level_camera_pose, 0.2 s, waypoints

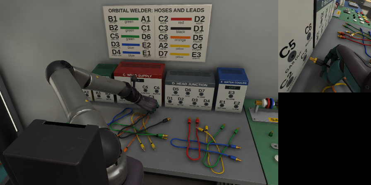R 30 738 1014, 10 90 42, 97 0 -23, 0, tips 17 35 106, 19 53 108, 6 45 64, -10 43 57, -22 42 52. Base. Camera 761, -3 53 85, 100 5 0
R507685504510590542597500477000t500500500i500500500m500500500r500500500l500500500 B500500500

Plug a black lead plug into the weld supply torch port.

R508686505510590542597500477000t501505498i501496498m500499501l501500501
